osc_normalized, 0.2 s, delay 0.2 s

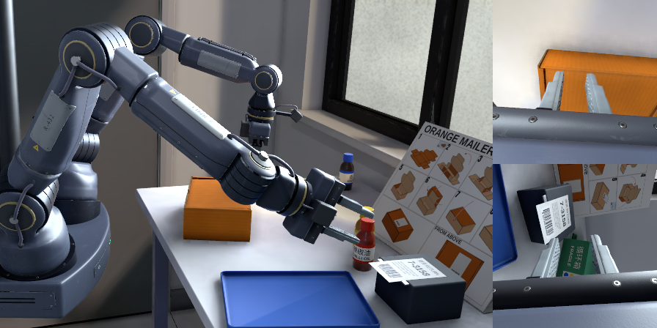R 663 -357 968, 89 19 -42, 42 9 91, 40. L 524 115 926, -9 1 -100, -5 -100 0, 28. Base. Camera 389 -1244 1328, 8 96 -28, 100 -7 5

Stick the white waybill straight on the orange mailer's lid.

[0.079, 0.014, -0.187, -0.005, -0.008, -0.011, 0.35, 0.003, 0.000, -0.002, 0.000, 0.000, 0.000, 0.49, 0.000, 0.000, 0.000]
